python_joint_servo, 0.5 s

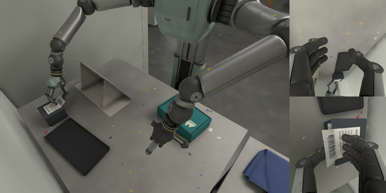R joints 85 49 -116 64 -31 10 116, 718 -402 894, 45 20 -87, 89 -8 45, 26, tips 0 -26 146, 23 17 147, 0 18 147, -23 18 146. L joints 103 44 -124 91 -45 10 -36, 631 233 973, 22 -27 -94, 97 10 20, 45, tips 0 32 145, 23 -30 147, 0 -30 146, -23 -31 147. Torso joints 815. Base. Camera 894 427 1583, -53 -46 -71, -64 77 -3
right.servo_j([1.480, 0.852, -2.028, 1.122, -0.535, 0.183, 2.025])
right.gripper.move(0.026)
right.move_thumb(0.000, -0.026, 0.146)
right.move_index(0.023, 0.017, 0.147)
right.move_middle(0.000, 0.018, 0.147)
right.move_ring(-0.023, 0.018, 0.146)
left.servo_j([1.806, 0.764, -2.163, 1.588, -0.779, 0.175, -0.624])
left.gripper.move(0.045)
left.move_thumb(0.000, 0.032, 0.145)
left.move_index(0.023, -0.030, 0.147)
left.move_middle(0.000, -0.030, 0.146)
left.move_ring(-0.023, -0.031, 0.147)
torso.move(0.815)
base.move(0.000, 0.000, 0.000)

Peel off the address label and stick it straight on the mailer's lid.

right.servo_j([1.493, 0.886, -2.023, 1.179, -0.547, 0.158, 2.026])
right.gripper.move(0.018)
right.move_thumb(0.000, -0.018, 0.145)
right.move_index(0.023, 0.016, 0.147)
right.move_middle(0.000, 0.016, 0.147)
right.move_ring(-0.023, 0.016, 0.147)
